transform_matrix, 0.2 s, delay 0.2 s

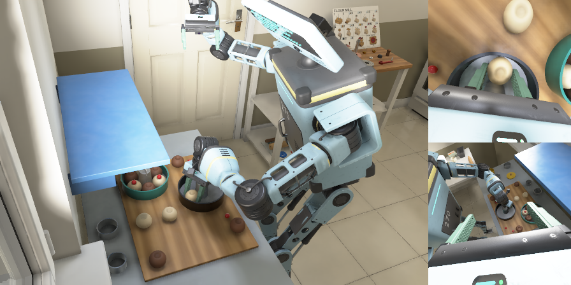R 420 -195 520, 3 82 -57, 100 -3 1, 110. L 471 101 54, 23 21 -95, 68 -74 0, 50. Base. Camera 611 1079 1052, -16 -78 -60, -99 16 6
right matrix: 0.007 0.999 0.032 0.420 0.569 -0.030 0.821 -0.195 0.822 0.012 -0.569 0.520; gripper: 0.110
left matrix: 0.701 0.676 0.226 0.471 0.644 -0.737 0.206 0.101 0.306 0.001 -0.952 0.054; gripper: 0.050
base: 0.000 0.000 0.000

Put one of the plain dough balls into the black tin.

right matrix: 0.007 0.999 0.032 0.420 0.569 -0.030 0.822 -0.195 0.822 0.012 -0.569 0.520
left matrix: 0.702 0.676 0.227 0.471 0.644 -0.737 0.205 0.100 0.306 0.002 -0.952 0.042; gripper: 0.056
